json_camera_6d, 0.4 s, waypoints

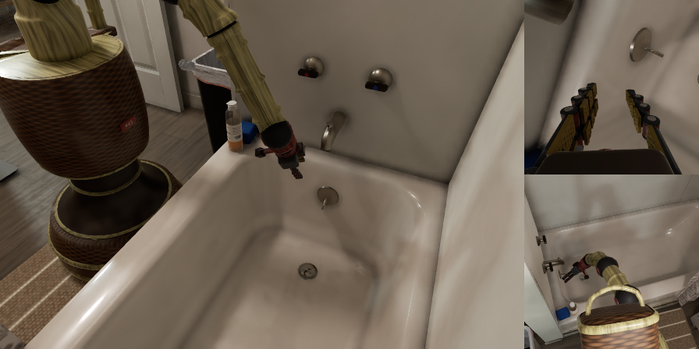R 118 -24 1142, 29 30 91, 6 94 -33, 45. Camera 1138, -2 -76 -66
{"arm": {"position": [0.118, -0.024, 1.142], "rotation": [0.955, -0.150, -0.257, 0.060, 0.944, -0.326], "gripper": 0.045}}

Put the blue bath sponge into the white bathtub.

{"arm": {"position": [0.053, -0.124, 1.157], "rotation": [0.906, -0.401, 0.135, 0.422, 0.834, -0.356], "gripper": 0.089}}
